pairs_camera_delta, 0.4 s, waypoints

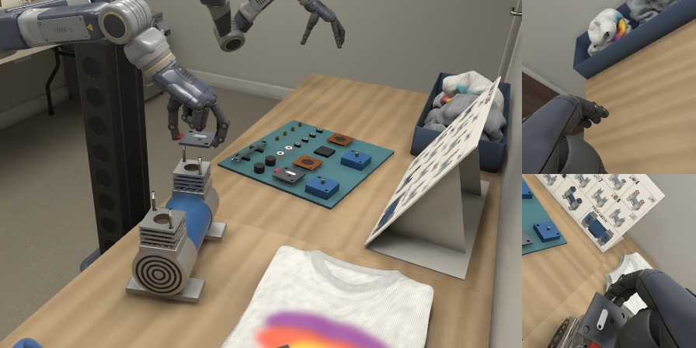R -120 -71 976, -4 87 49, 98 12 -13, 61, tips 15 9 125, 24 85 125, 6 85 125, -10 42 56, -22 42 51. L 196 -425 1709, -5 87 49, -99 -11 10, 96, tips 15 12 123, 21 -106 124, 4 -106 125, -13 -107 122, -28 -104 102. Base. Camera 1425, 5 -87 -49

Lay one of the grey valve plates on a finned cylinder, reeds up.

R: position x=-12 y=+15 z=-8 rotation rx=-0.2 ry=-0.8 rz=-0.3 grip=-15 thumb thumb_x=+0 thumb_y=+25 thumb_z=-4 index index_x=-1 index_y=-12 index_z=-1 middle middle_x=+0 middle_y=-13 middle_z=-3 ring ring_x=+0 ring_y=+1 ring_z=+0 little little_x=+0 little_y=+0 little_z=+0 | L: position x=+0 y=+0 z=+0 rotation rx=-0.1 ry=+0.0 rz=+0.0 | base forward=+0 left=+0 turn_left=+0.0
